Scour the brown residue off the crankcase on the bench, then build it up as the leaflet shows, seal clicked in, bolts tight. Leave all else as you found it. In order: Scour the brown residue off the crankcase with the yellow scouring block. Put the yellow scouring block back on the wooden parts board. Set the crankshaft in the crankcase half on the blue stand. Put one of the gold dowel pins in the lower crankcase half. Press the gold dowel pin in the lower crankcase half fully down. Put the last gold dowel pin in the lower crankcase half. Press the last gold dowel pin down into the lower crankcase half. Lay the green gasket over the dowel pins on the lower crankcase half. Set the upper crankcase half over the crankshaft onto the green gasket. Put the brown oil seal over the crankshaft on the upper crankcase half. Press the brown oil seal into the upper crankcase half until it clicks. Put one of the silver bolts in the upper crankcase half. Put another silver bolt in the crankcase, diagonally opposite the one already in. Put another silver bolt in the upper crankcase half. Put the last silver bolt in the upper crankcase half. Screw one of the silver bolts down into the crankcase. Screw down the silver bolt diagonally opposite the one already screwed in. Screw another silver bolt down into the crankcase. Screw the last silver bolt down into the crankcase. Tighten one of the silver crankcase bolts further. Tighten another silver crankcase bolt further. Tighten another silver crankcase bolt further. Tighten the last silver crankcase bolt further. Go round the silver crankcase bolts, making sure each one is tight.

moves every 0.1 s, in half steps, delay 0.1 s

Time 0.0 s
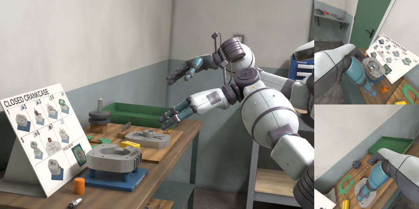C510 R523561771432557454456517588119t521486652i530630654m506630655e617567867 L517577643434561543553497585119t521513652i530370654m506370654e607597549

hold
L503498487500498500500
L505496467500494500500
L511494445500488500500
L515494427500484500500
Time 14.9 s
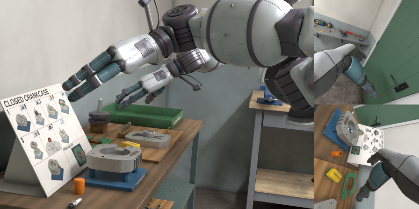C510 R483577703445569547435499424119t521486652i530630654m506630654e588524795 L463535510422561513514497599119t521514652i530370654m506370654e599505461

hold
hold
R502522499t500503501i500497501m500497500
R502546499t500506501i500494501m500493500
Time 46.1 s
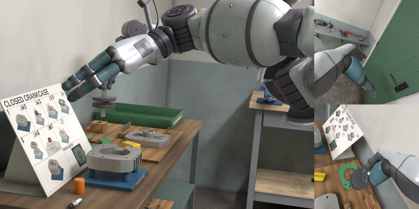C510 R451570744499600501411500453007t522544653i533569654m508574655e580525793 L462535510422561513514497599119t521514652i530370654m506370654e599505461

R525482385e479480491
R528488386e475484489
R528486386501498502500e470484487
R528486386e465482483
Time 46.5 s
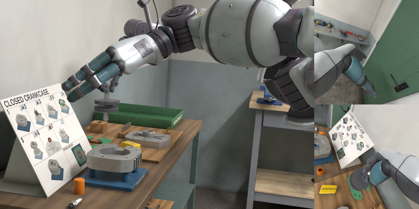C510 R456569721499600501411499454007t522544653i533569654m508574655e576523791 L462535510422561513514497599119t521514652i530370654m506370654e599505461

R527486384e459480480
R528488386e451482474
R527486384501500502500e449474471
R527486384e445474467
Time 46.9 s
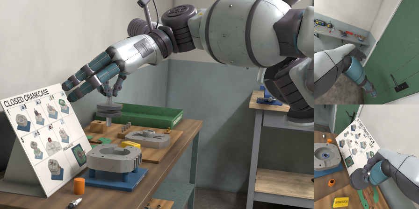C510 R461569698498600502412499453007t522544653i533569654m508574655e568520787 L462535510422561513514497599119t521514652i530370654m506370654e599505461

R528488386e439478461
R526490387503498501500e435480458
R526490387e434472452
R526490387e434470448
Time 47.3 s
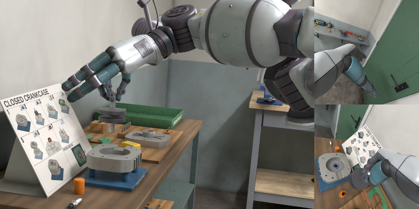C510 R465569675498600503412499453007t522544653i533569654m508574655e556516780 L462535510422561513514497599119t521514652i530370654m506370654e599505461

R527492389e432480444
R525488397e437480444
R521488410e446478448
R518500433501500502500e458486457
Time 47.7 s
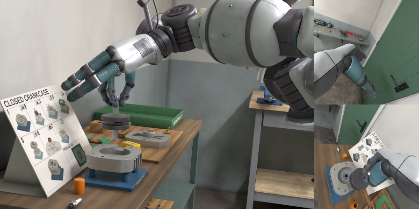C510 R470569652497600503412499452007t522544653i533569654m508574655e542512768 L462535510422561513514497599119t521514652i530370654m506370654e599504461

R515508453e469496469
R509512475e480506481
R504514491e491506491
R503510501e498506501
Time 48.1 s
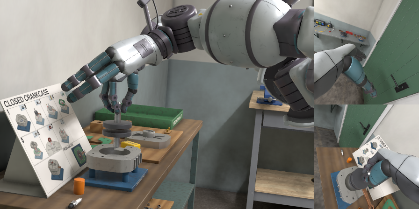C510 R472572641497600504412499453007t522544653i533569654m508574655e535511761 L462535510422561513514497599119t521514652i530370654m506370654e599505461

Re502494499
hold
hold
hold
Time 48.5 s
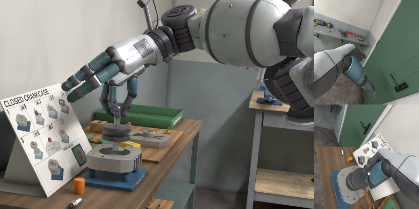C510 R472576642497600504412499453007t522544653i533569654m508574655e535513761 L462536510422561513514497599119t521514652i530370654m506370654e599505461

R502486499500498500500
R503490498499496498500
R503492498501494497500
R503490498501494497500
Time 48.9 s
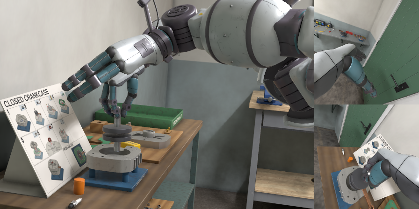C510 R472576641498600503413499451007t522545653i533569654m508574655e535513762 L462535510422561513514497599119t521514652i530370654m506370654e599505461

R503492498500494496500
R503492498498494497500
R503494498499494498500
R503496498499496498500
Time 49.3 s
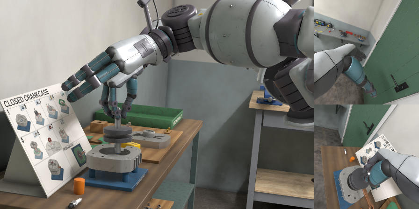C510 R473577641500600503415502448007t522545653i533569654m508574655e535514762 L462535510422561513514497599119t521514652i530370654m506370654e599505461

R502498499501496497500
R502500499e498502501
R502500499e500500500
R504500500
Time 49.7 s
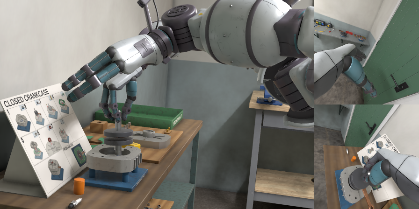C510 R473578641502600503416503445007t522545653i533569654m508574655e534515762 L462535510422561513514497599119t521514652i530370654m506370654e599505461

R504500500e500500500
R502498499e499498498
R502498499
R502504499
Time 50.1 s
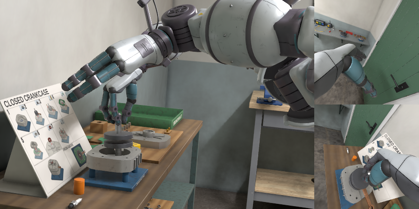C510 R473580641502600503416503445006t522545652i533569654m508574655e534516762 L462535510422561513514497599119t521514652i530370654m506370654e599505461

R502488499
hold
hold
hold
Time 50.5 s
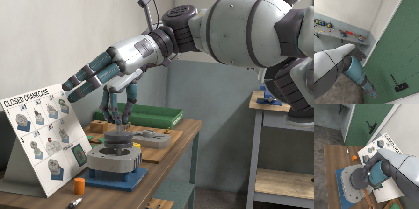C510 R473581641502600503416503445006t522545652i533569654m508574655e534516762 L462535510422561513514497599119t521514652i530370654m506370654e599505461

hold
hold
hold
R501492502
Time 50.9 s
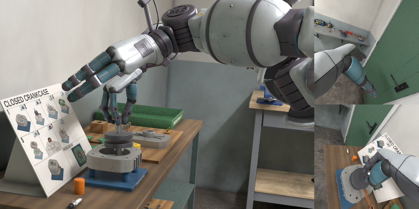C510 R473580641502600503416503445006t522545652i533569654m508574655e534516762 L462535510422561513514497599119t521514652i530370654m506370654e599505461

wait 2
R502494499
R502492499
R500490500
R499490503
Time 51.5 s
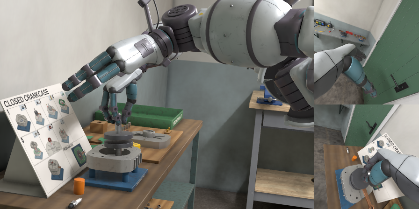C510 R473581641502600503416503445006t522545652i533569654m508574655e534517762 L462535510422561513514497599119t521514652i530370654m506370654e599505461

R501488502
R504486500
R505488497
R503486496
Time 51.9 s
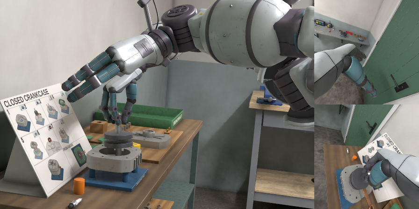C510 R473580641502600503416503445006t522545652i533569654m508574655e534517762 L462535510422561513514497599119t521514652i530370654m506370654e599505461

R500486496
R499488498
R502492499
R502494499
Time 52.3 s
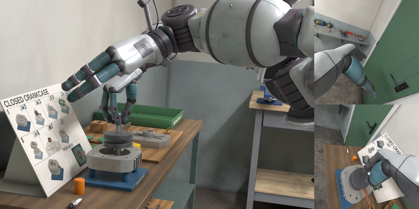C510 R473580640502600503416503445006t522545652i533569654m508574655e534517762 L462535510422561513514497599119t521514652i530370654m506370654e599505461

R503496501
R503496501
R504494500
R501492502
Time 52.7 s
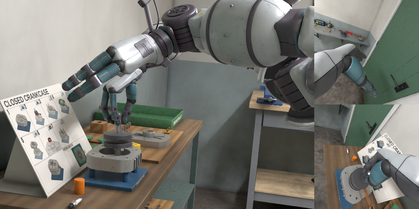C510 R473581641501600503416503445006t522545652i533569654m508574655e534517762 L463535510422561513514497599119t521514652i530370654m506370654e599505461

R498492501
R497490502
R499488503
R502488503
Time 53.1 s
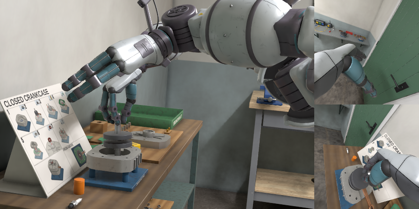C510 R472581641502600503416503445006t522545652i533569654m508574655e534517762 L462535510422561513514497599119t521514652i530370654m506370654e599505461

R504486503
R505486502
R504488500
R502490499
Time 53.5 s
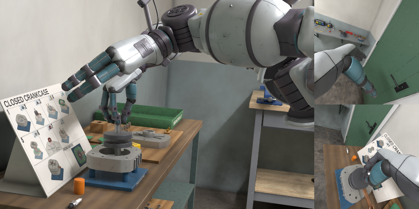C510 R473580641502600503416503445006t522545652i533569654m508574655e534517762 L462535510422561513514497599119t521514652i530370654m506370654e599505461

R502494499
R502496499
hold
R503494501
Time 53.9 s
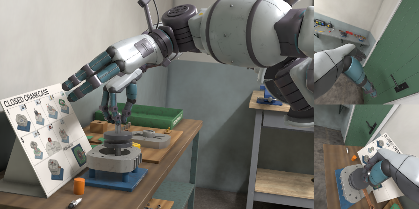C510 R473581641501600503416503445006t522545652i533569654m508574655e534517762 L462535510422561513514497599119t521514652i530370654m506370654e599505461

R503492501
R503490501
hold
R505488497
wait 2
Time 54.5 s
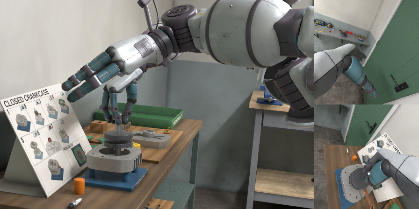C510 R473580641502600503416503445006t522545652i533569654m508574655e535517762 L462535510422561513514497599119t521514652i530370654m506370654e599505461

R503486496
hold
R501490497
R502492499
